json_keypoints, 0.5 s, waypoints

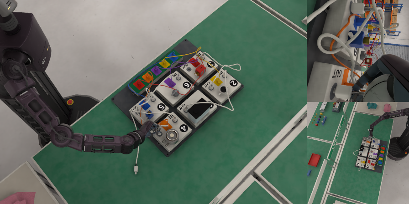R 632 -207 75, 76 12 -64, -9 99 9, 0, tips 9 34 102, 13 48 105, 5 38 53, -9 36 47, -18 35 43. Base. Camera 753 -737 1486, -10 43 -90, 99 13 -5
{"arm": {"points": [541.2, -222.2, 151.9, 633.3, -217.4, 74.5, 631.6, -197.6, 76.3], "thumb": [8.9, 33.8, 102.3], "index": [13.3, 48.3, 105.2], "middle": [5.1, 37.9, 52.7], "ring": [-8.5, 35.6, 46.8], "little": [-18.4, 35.1, 42.6]}, "base": [0.0, 0.0, 0.000]}

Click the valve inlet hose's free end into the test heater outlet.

{"arm": {"points": [544.5, -226.9, 143.8, 635.4, -223.4, 64.8, 633.7, -203.5, 66.3], "thumb": [14.7, 48.4, 96.4], "index": [17.3, 28.0, 96.3], "middle": [5.0, 37.8, 52.6], "ring": [-8.6, 36.2, 46.7], "little": [-18.1, 35.1, 42.5]}, "base": [0.3, 0.0, 0.000]}
